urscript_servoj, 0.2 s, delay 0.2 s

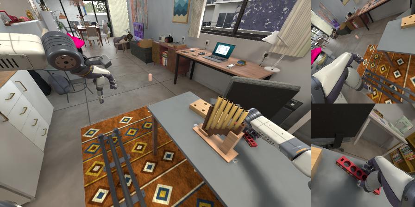R joints 64 37 -70 57 33 -76 92, 702 -418 770, 6 3 -100, 42 -91 0, 24, tips 17 26 124, 21 66 126, 4 64 125, -12 62 122, -28 62 109. L joints -9 122 21 121 92 -56 54, 490 321 1092, 3 0 -100, -100 -8 -3, 89, tips 14 5 125, 23 -99 125, 7 -99 125, -10 -40 66, -22 -39 59. Torso joints 635. Base. Camera 134 21 1359, 77 19 -61, 24 -97 0
servoj([1.1138, 0.6482, -1.2276, 1.0028, 0.5831, -1.3278, 1.6030]) # right
rq_move(191) # right
set_thumb([0.017, 0.026, 0.124]) # right
set_index([0.021, 0.066, 0.126]) # right
set_middle([0.004, 0.064, 0.125]) # right
set_ring([-0.012, 0.062, 0.122]) # right
set_little([-0.028, 0.062, 0.109]) # right
servoj([-0.1583, 2.1316, 0.3749, 2.1191, 1.6021, -0.9739, 0.9450]) # left
rq_move(17) # left
set_thumb([0.014, 0.005, 0.125]) # left
set_index([0.023, -0.099, 0.125]) # left
set_middle([0.007, -0.099, 0.125]) # left
set_ring([-0.010, -0.040, 0.066]) # left
set_little([-0.022, -0.039, 0.059]) # left
set_torso([0.635])
set_base([0.000, 0.000, 0.0000])

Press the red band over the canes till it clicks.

servoj([1.1221, 0.6567, -1.2226, 1.0202, 0.5864, -1.3449, 1.5985]) # right
rq_move(231) # right
set_thumb([0.019, 0.066, 0.106]) # right
set_index([0.020, 0.042, 0.116]) # right
set_middle([0.005, 0.053, 0.121]) # right
set_ring([-0.012, 0.056, 0.119]) # right
set_little([-0.028, 0.061, 0.109]) # right
servoj([-0.1570, 2.1308, 0.3744, 2.1198, 1.6019, -0.9744, 0.9450]) # left
set_thumb([0.015, 0.005, 0.125]) # left
set_index([0.023, -0.099, 0.126]) # left
set_little([-0.021, -0.039, 0.059]) # left
set_base([0.000, 0.000, 0.0003])
